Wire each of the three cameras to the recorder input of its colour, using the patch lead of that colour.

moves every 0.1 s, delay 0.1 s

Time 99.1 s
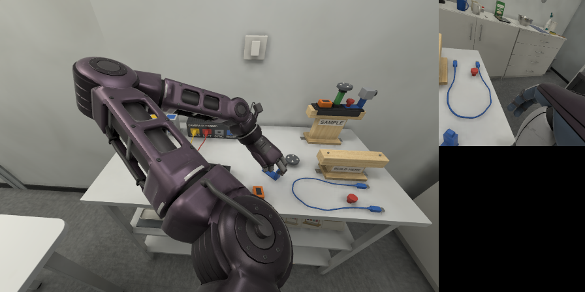C541 R540591338527593524565500424055t513506605i520573605m506573605r492534555l482533550e454526320 E425541

B423499525
B424499524
B426499524
B429499523
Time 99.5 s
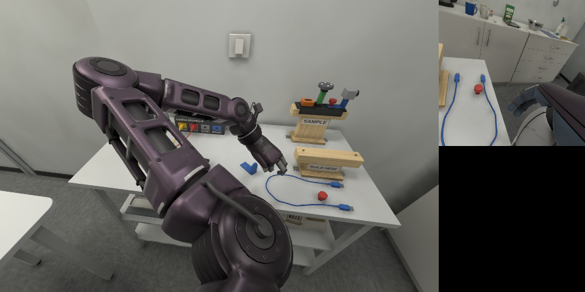C541 R540591338527593524565500424055t513506605i520573605m506573605r492534555l482533550e454526320 E425541

B432499522
B435499521
B438499520
B442499518
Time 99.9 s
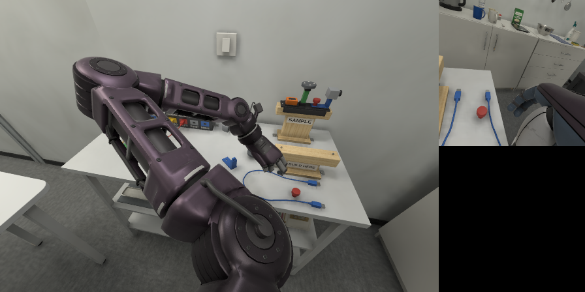C541 R540591338527593524565500424055t513506605i520573605m506573605r492534555l482533550e454526320 E425541

B447500517
B452500515
B457500514
B463500512
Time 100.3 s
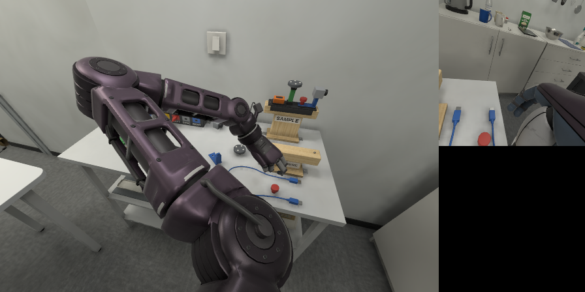C541 R540591338527593524565500424055t513506605i520573605m506573605r492534555l482533550e453526320 E425541

B469500510
B476500508
B482500506
B488500504
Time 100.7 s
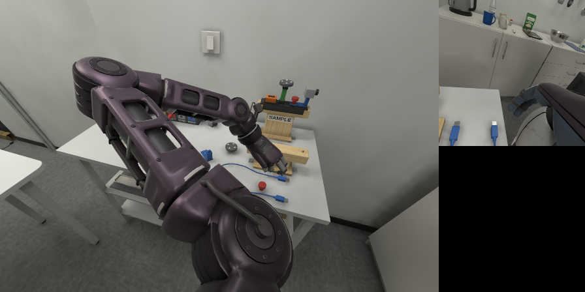C541 R540591338527593524565500424055t513506605i520573605m506573605r492534555l482533550e453526320 E425541

hold
hold
hold
hold
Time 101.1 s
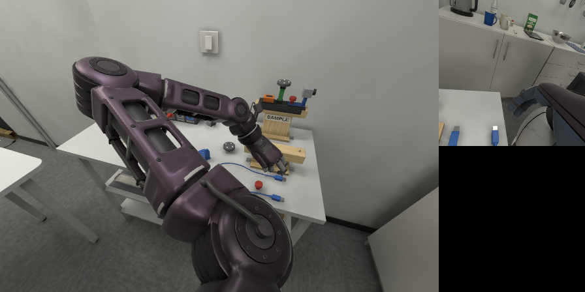C541 R540591338527593524565500424055t513506605i520573605m506573605r492534555l482533550e454526320 E425541

hold
hold
R502502498500505501500
R503504497499510501500
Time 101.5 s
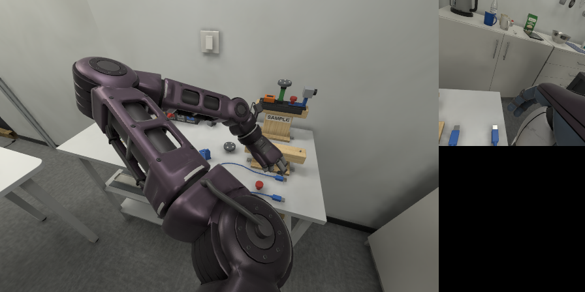C541 R540591338527593524565500424055t513506605i520573605m506573605r492534555l482533550e454526320 E425541

R506508495498520502500
R508512493498527504500
R510515492498534505500
R509516493499535505500
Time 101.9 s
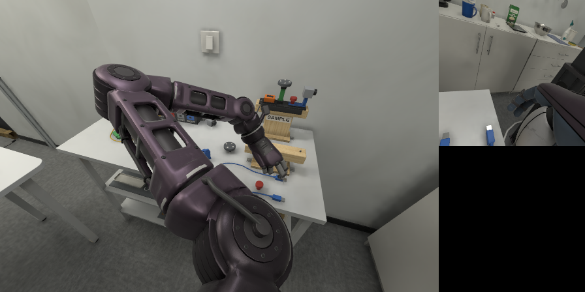C541 R542594336529594515546500411055t513506605i520573605m506573605r492534555l482533550e459531326 E425541

R507516493499537505500
R504517494500536506500e546501525
R503521495500534506500e549491521
R502525495501530505500e550489517
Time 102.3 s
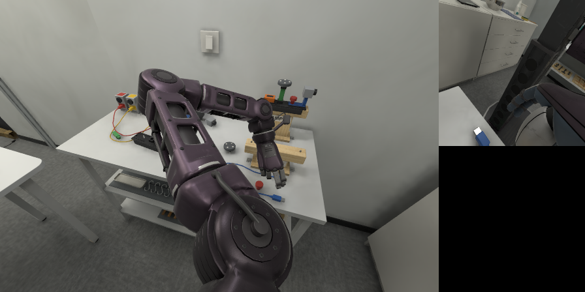C541 R545600333526596500499500400055t513506605i520573605m506573605r492534555l482533550e473535336 E425541

R501523496501522503500e540494512
R500518497501514502500e528500508
R500510498501507501500e515501504
hold
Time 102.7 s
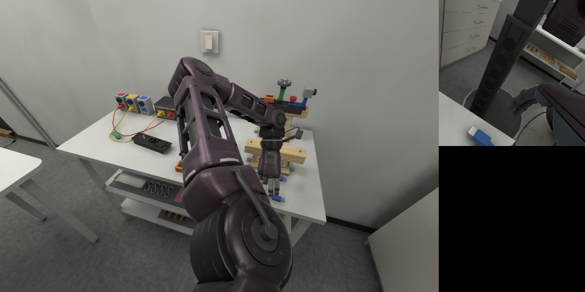C541 R545609332520598493468500405055t513506605i520573605m506573605r492534555l482533550e487532341 E425541

hold
hold
hold
R501503499t500504500i500495500m500495500
R504507499e509499502
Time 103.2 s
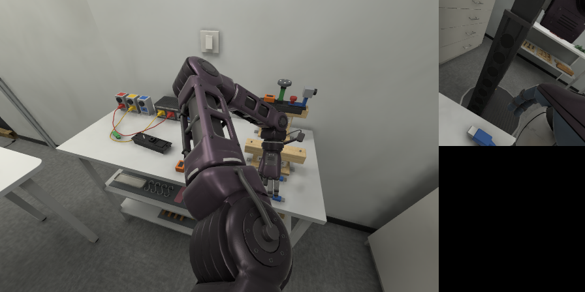C541 R545610332520598493465500406055t513506605i520573605m506573605r492534555l482533550e489532341 E425541

R507512498t500504500i500495500m500495500e517498503
R507516498t500504500i500495500m500495500
R506519498500499500500t500504500i500495500m500495500
R505520498t500504500i500495500m500495500
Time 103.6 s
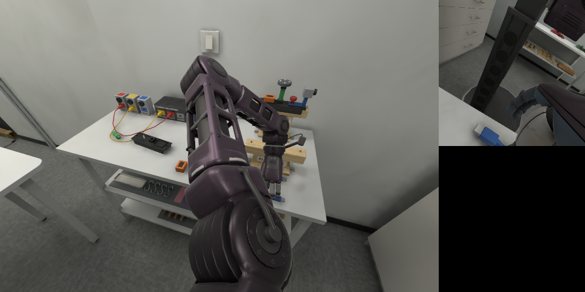C541 R547614332520598493465500406045t513510605i520567605m506567605r492534555l482533550e494532343 E425541

R504519499t500504500i500495500m500495500
R502517499t500504500i500495500m500495500
R500513499t500504500i500495500m500495500
R499508499t500505500i500495500m500495500
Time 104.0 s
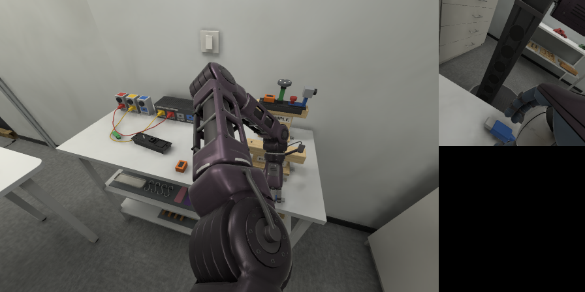C541 R549622331520598493466500406033t513515605i520560605m506560605r492534555l482533550e498536344 E425541

R499504499t500505500i500495500m500495500
Rt500505500i500495500m500495500
Rt500505500i500495500m500495500
R500500499t500505500i500495500m500495500
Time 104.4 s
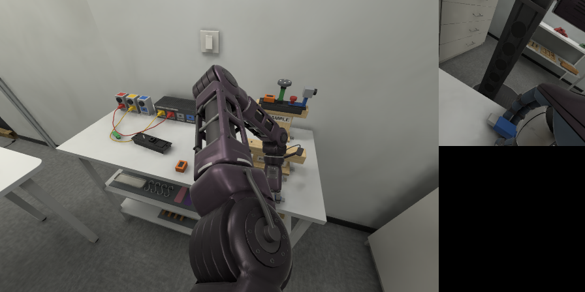C541 R549624331520598493466500406022t513520605i520554605m506554605r492534555l482533550e499537344 E425541

Rt500505500i500495500m500495500
Rt500506500i500495500m500495500
Rt500503500i500499500m500499500
R499501500t500509497i499497498m499498498
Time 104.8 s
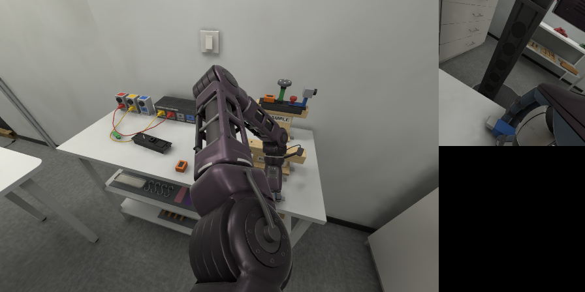C541 R549624331520598493466500406013t513524605i520549606m506549606r492534555l482533550e499537344 E425541

Rt501514495i499495497m499495497r500500498l500500498
R499498499t501516494i498493497m499493497
R500492499t501515495r500500497l501500498
R499483499500501500500i499492497l501501498
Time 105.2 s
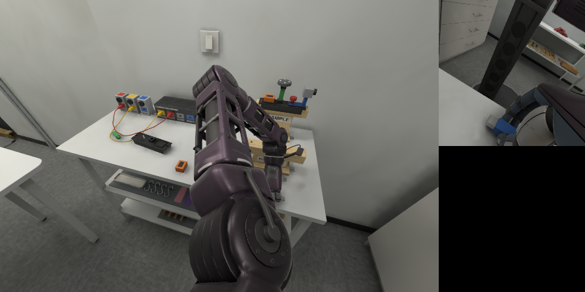C541 R549624331520598493466500406012t513526604i520550605m505550605r492534553l482533548e499537344 E425541

R499473499500502500500r500500498
R494468500500506501500r500500498l500500498
R487466501500513501500e495482495
R478469503501522502500i498492498r500500498l500500498e503473493
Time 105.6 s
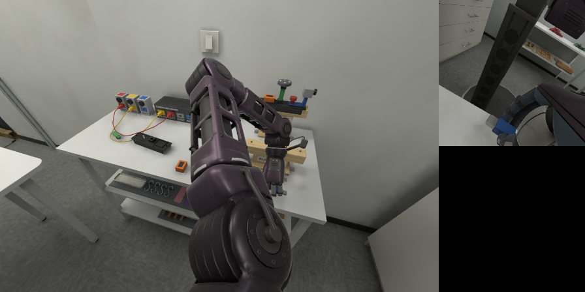C541 R548614332519598492461500408011t513526604i521549605m505550605r492534551l483533546e496533343 E425541

R471471505502529503500e510466490
R467474505502533503500r499501498l500501498e514462487
R465474505502534503500e515460484
R464474505503535503500e515458480
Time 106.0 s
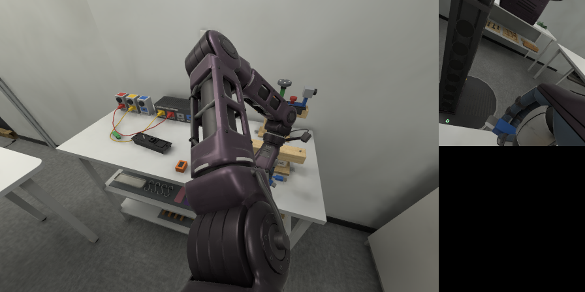C541 R537603333512599489430500429011t513526604i520549606m505550605r492534549l482534544e498521339 E425541

R464474504504536503500e515457475
R464474504504536502500r500501499l500501499e509460473
R464474504503535501500e497467474
R468473506503535501500e493469473
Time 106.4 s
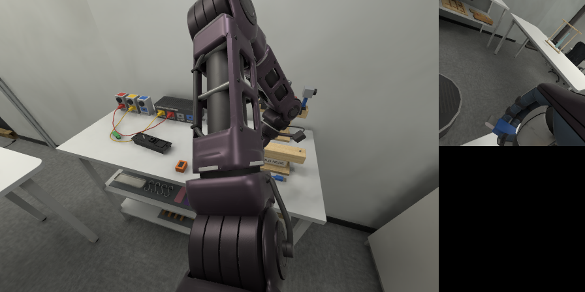C541 R523593336504599490405500469011t513526604i520549606m505550605r491535548l482535543e502504330 E425541

R474470508504535501500e494469469
R487464512504535500500e493472469
R501458515504534500500e495474468
R512453520505535499500e498477468
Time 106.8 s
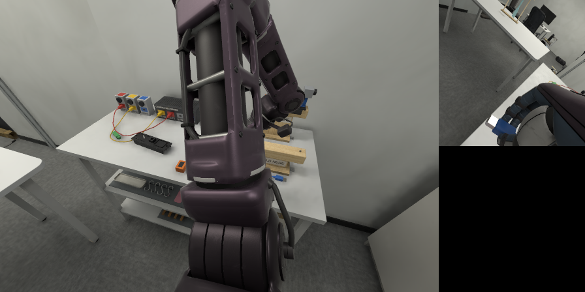C541 R515581340500600494401501515011t513526604i520549606m505550605r492535547l482535543e499492318 E425541

R518451522505535499500e495482472
R521449523504535498500e488487476
R521449523504534497500e488488476
R521449524504535497500e486492480
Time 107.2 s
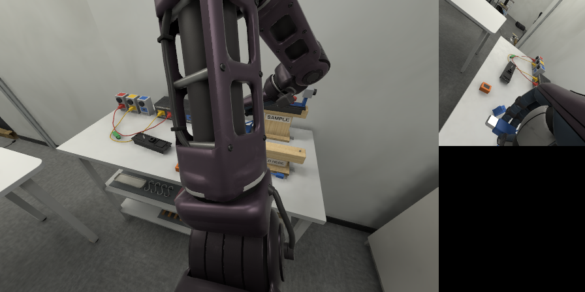C541 R522562349500600500418500558011t513526604i520549606m505550605r492535547l482535543e496484307 E425541

R522450524503535497500m500492496r500501499e482498489
R523455526501534498500
R524462529500532500500
R522473528499527502500
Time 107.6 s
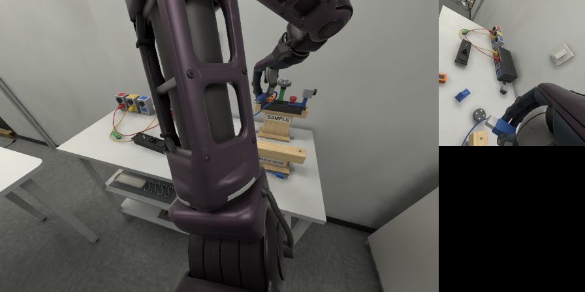C541 R531543359504600502452500588011t513526604i520549606m506550605r492536547l482535542e490483302 E425541

R518483523499520503500
R512491514500512503500
hold
R501499500501502500500
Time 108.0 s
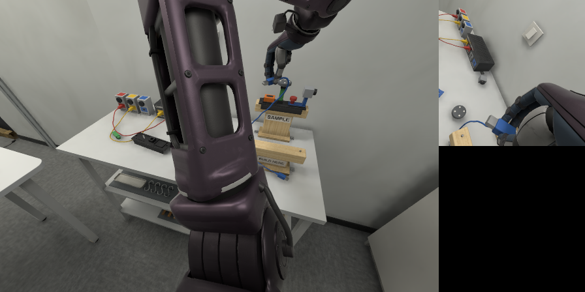C541 R537537367500600500475500597011t513526604i520549606m506550605r492536547l482535542e490486308 E425541

hold
hold
hold
hold
R499499498
